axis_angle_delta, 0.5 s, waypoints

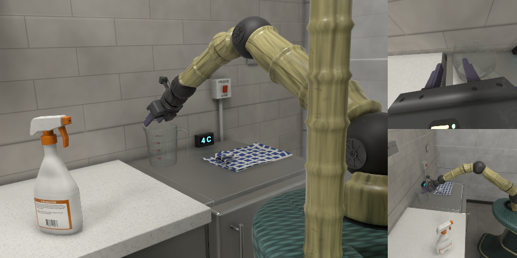R 780 355 182, 68 46 -58, 60 -80 7, 47. Camera -432 353 401, 97 -11 -21, -13 -99 -5

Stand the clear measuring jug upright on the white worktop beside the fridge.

position: 2.3 1.1 -1.6; rotation: 0.81 -0.49 -0.34 0.6
